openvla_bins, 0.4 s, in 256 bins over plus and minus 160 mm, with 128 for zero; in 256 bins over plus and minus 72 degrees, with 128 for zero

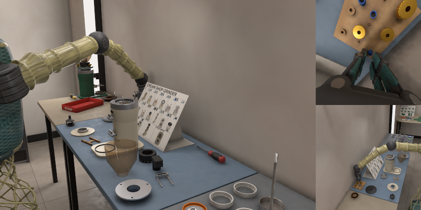R -70 52 1894, 17 98 12, 69 -20 69, 20. Base. Camera 594, -1 -96 -27

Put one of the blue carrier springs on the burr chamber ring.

128 128 128 129 128 129 15 128 128 128
